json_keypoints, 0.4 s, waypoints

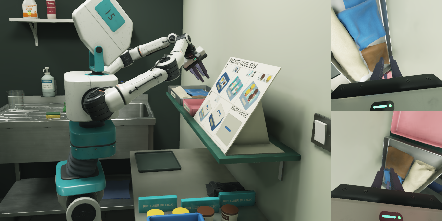R 642 124 450, 60 29 -74, -79 15 -59, 22. L 659 210 448, 51 -37 -78, 80 -15 59, 22. Base. Camera -73 -1373 673, 31 92 -24, 95 -31 1
{"right": {"points": [569.4, 88.6, 539.2, 658.7, 120.6, 462.7, 625.0, 126.8, 437.7]}, "left": {"points": [597.9, 255.0, 541.2, 675.4, 207.0, 460.3, 641.7, 213.2, 435.4]}, "base": [0.0, 0.0, 0.000]}

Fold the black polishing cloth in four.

{"right": {"points": [568.3, 86.8, 542.1, 657.6, 118.9, 465.7, 624.0, 125.0, 440.7]}, "left": {"points": [596.9, 252.5, 544.4, 674.3, 204.4, 463.5, 640.7, 210.7, 438.6]}, "base": [-53.5, 3.8, -0.135]}
